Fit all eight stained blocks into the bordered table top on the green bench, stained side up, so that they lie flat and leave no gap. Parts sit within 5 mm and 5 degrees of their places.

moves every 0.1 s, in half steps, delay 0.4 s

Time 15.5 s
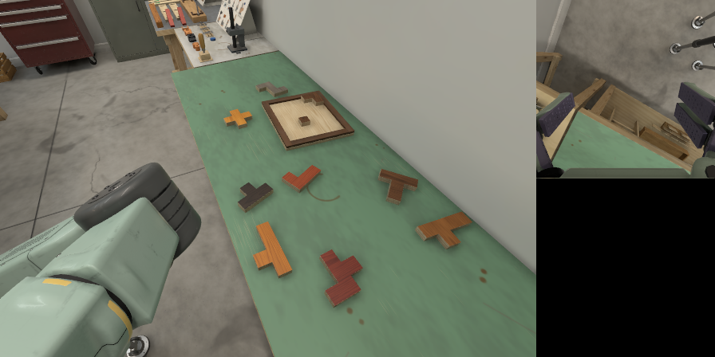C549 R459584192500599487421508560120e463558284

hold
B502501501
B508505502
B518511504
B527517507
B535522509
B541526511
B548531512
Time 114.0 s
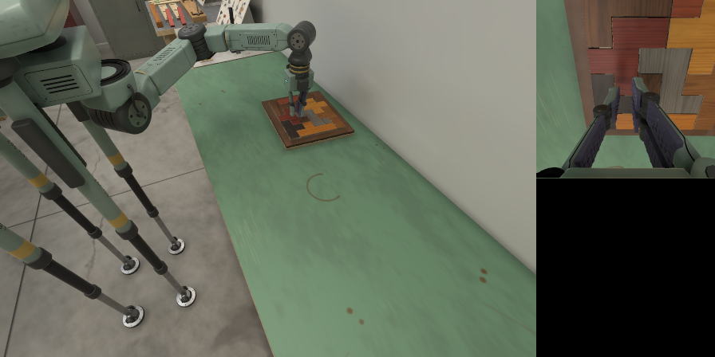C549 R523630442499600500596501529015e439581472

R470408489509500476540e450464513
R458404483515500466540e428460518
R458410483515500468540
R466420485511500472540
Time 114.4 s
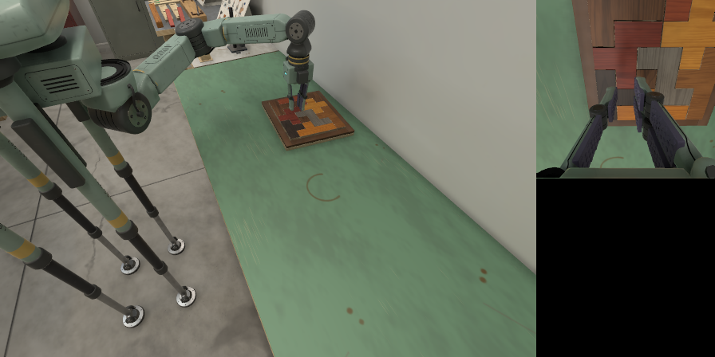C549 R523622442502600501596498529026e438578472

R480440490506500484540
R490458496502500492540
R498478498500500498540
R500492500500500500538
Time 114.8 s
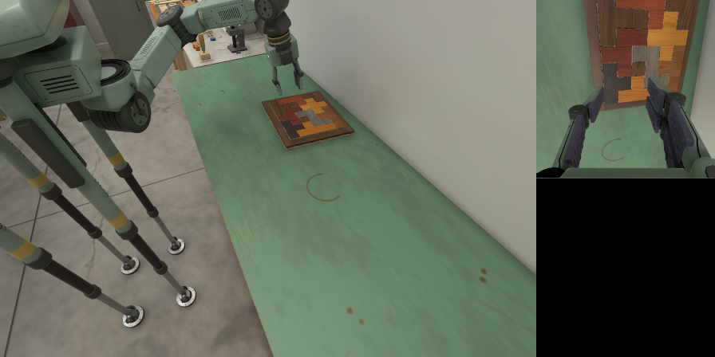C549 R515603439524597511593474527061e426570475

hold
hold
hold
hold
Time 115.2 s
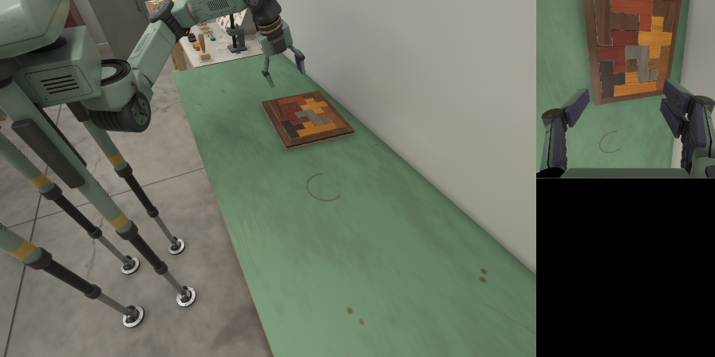C549 R513595438530595512591468527096e421566475

hold
hold
hold
hold
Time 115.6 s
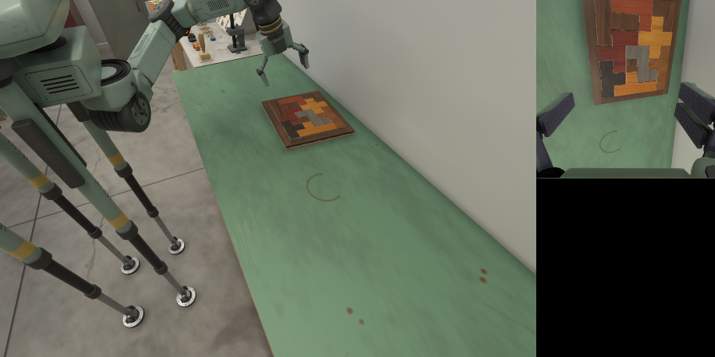C549 R513595438530595512591468527120e421566475

hold
hold
hold
hold
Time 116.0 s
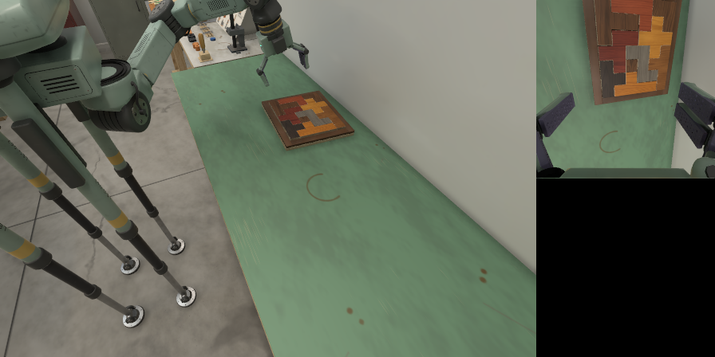C549 R513595438530595512591468527120e421566475

hold
hold
hold
hold
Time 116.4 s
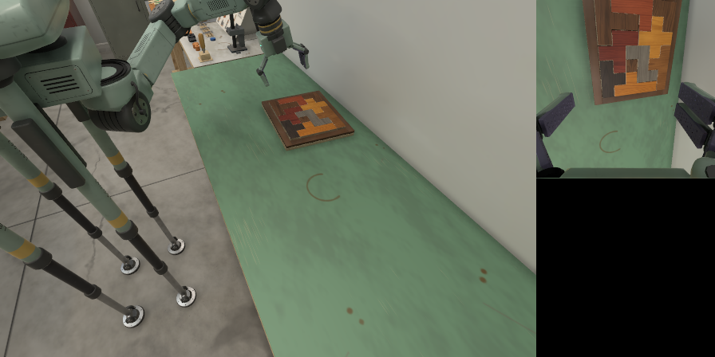C549 R513595438530595512591468527120e421566475

done
